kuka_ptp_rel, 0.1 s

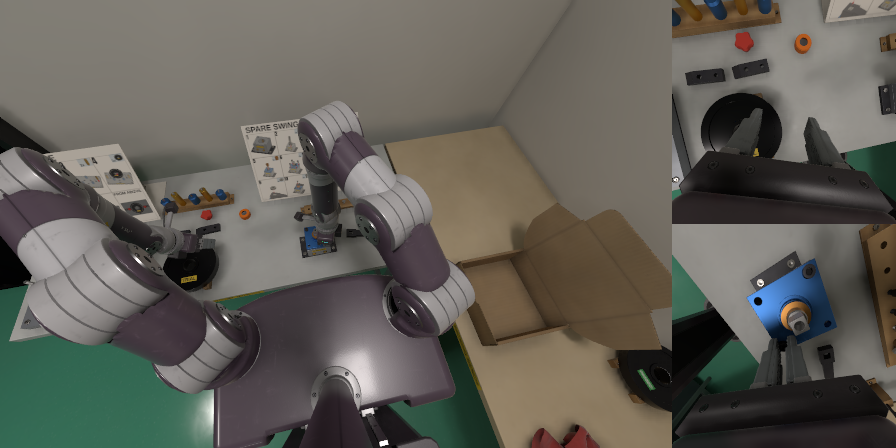R joints -25 53 14 114 -2 -2 135, 350 -55 92, 1 1 -100, 95 -31 1, 12. L joints 35 28 37 105 102 19 24, 396 338 165, 36 -14 -92, -35 -94 0, 60. Torso joints 897. Base. Camera 5 -12 893, 45 -9 -89, -20 -98 0

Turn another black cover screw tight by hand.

R: PTP_REL {A1 -0.01, A2 -0.18, A3 0.37, A4 -0.30, A5 0.10, A6 0.23, A7 8.00}
R: GRIP(0.0)
